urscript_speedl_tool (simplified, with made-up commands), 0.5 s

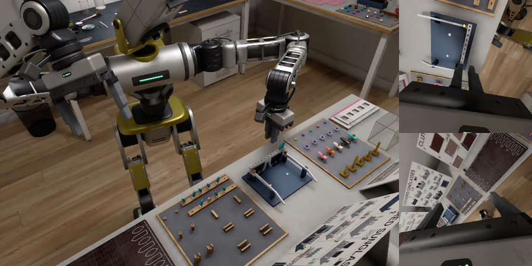R -217 365 459, 30 90 -32, -94 34 6, 110. L 197 652 704, 0 100 1, -56 0 83, 14. Base. Camera 799, -3 66 75, 100 5 0

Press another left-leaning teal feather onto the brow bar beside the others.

right: speedl(in_tool([0.000, 0.000, 0.000, 0.00, 0.00, 0.00]), a=5)
right: rq_move(0)
left: speedl(in_tool([0.246, 0.050, -0.001, 0.01, 0.01, -0.02]), a=5)
left: rq_move(215)
set_base([0.000, 0.000, 0.000])
